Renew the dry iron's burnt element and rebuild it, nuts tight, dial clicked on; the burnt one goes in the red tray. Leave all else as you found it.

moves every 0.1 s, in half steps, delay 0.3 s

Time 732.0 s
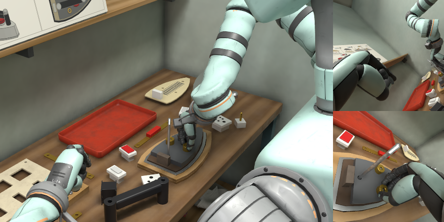C529 R517654482500600500441500581013t513527604i520552605m504552605e562559503 L467624418518553583488585449000t518463567i515461604m505463562e466610300

R503498501498388501500i499492498m501491496e629558537
R503496501499396503500t504517494i499493498e583524512
R500496500499436503500
R499496498497478502500
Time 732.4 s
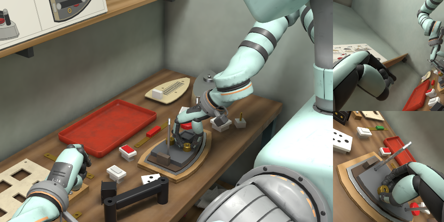C529 R518654481501600501400501509013t512527604i521552605m505553605e590568514 L468624419518553583488585448000t518463567i515461604m505463562e466610300

hold
hold
R499496498500518500500t502513496i498494498m500493497
R499492498500538500500t501504499i499498499m500498499
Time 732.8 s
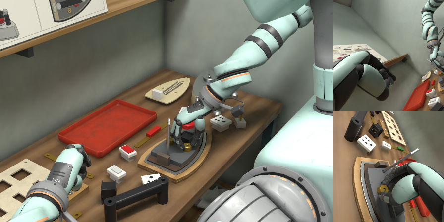C529 R518654482500600500401500489013t512527604i521552605m505553605e595568514 L467624419518553583488585449000t518463567i515461604m505463562e466610300

R501490497499572498500t500499500i500501500m500501500
R499486498499602498500t500499500i500501500m500502500
R500490500500616500500t500498500i500502500m500502500
R502496499501620502500t500497500i500503500m500503500e382502485
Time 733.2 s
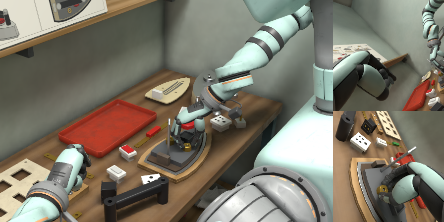C529 R517652481501600500404501528014t512526604i521553605m505554605e593571514 L467624418518553583488585449000t518463567i515461604m505463562e466610300

R502498499501620502500t501496500i500503500
R502498499502620499500
R502498499502620499500
R503496498502618499500i499501500
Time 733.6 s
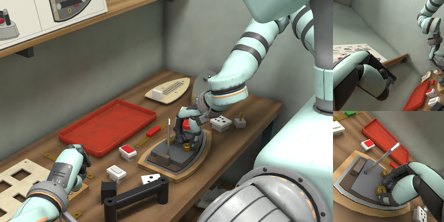C529 R517652482499600499460501592020t512523604i521556605m505556605e571572512 L467624418518553583488585449000t518463567i515461604m505463562e466610300

R503496498502618499500
R503498498501618497500
R503498498501618497500
R503498498500616500500t500499501e496554505
